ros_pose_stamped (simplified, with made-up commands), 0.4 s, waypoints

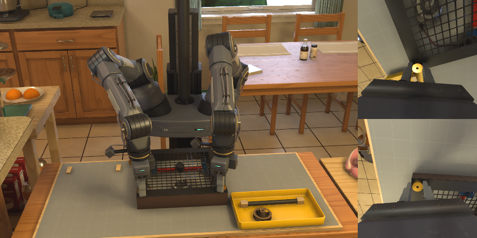R 622 -139 829, 0 0 -100, -98 -21 0, 28. L 606 115 828, 0 0 -100, -94 33 0, 26. Base. Camera 1688 1 1592, -90 -2 -44, -1 100 -2
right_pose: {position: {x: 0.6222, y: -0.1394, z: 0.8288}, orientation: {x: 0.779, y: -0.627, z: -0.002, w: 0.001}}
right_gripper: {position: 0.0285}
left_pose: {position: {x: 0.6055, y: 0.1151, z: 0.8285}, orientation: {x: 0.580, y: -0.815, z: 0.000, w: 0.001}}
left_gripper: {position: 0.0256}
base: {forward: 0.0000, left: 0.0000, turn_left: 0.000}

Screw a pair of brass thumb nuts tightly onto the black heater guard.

right_pose: {position: {x: 0.6215, y: -0.1396, z: 0.8288}, orientation: {x: 0.780, y: -0.626, z: 0.000, w: -0.001}}
right_gripper: {position: 0.0004}
left_pose: {position: {x: 0.6056, y: 0.1158, z: 0.8287}, orientation: {x: 0.581, y: -0.814, z: 0.000, w: 0.001}}
left_gripper: {position: 0.0004}
